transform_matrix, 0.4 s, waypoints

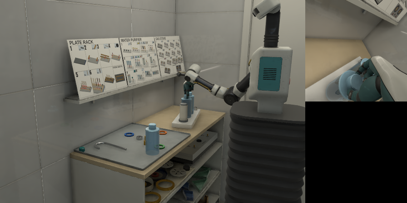R 514 -503 197, 1 1 -100, 50 -87 0, 20, tips 17 24 124, 14 74 126, 7 45 63, -10 43 56, -22 42 51. Base. Camera 15 1504 654, 34 -91 -24, -94 -35 0
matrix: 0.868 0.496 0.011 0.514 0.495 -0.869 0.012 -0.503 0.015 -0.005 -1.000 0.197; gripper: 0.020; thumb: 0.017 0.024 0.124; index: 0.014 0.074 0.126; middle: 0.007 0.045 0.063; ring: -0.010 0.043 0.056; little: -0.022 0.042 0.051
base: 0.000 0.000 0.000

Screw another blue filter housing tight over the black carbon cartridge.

matrix: 0.933 -0.360 -0.002 0.513 -0.360 -0.933 0.001 -0.502 -0.002 0.000 -1.000 0.196; gripper: 0.005; thumb: 0.017 0.044 0.119; index: 0.018 0.048 0.119; ring: -0.011 0.043 0.056; little: -0.021 0.041 0.051
